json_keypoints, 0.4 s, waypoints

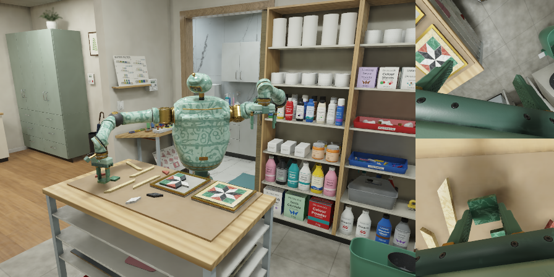R 418 -582 942, 0 0 -100, -51 -86 0, 48. L 481 285 1218, 0 1 -100, 0 100 1, 110. Base. Camera 1949 -208 1555, -96 13 -26, 13 99 0
{"right": {"points": [418.0, -582.3, 1061.6, 435.7, -553.4, 941.6, 401.0, -611.5, 941.6]}, "left": {"points": [480.9, 284.3, 1338.5, 481.1, 350.0, 1218.8, 481.0, 220.0, 1218.1]}, "base": [0.0, 0.0, 0.000]}

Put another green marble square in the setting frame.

{"right": {"points": [453.8, -449.5, 1074.1, 469.8, -425.1, 954.1, 437.4, -473.0, 954.0]}, "left": {"points": [481.4, 284.8, 1338.2, 481.5, 350.4, 1218.5, 481.5, 220.4, 1217.8]}}
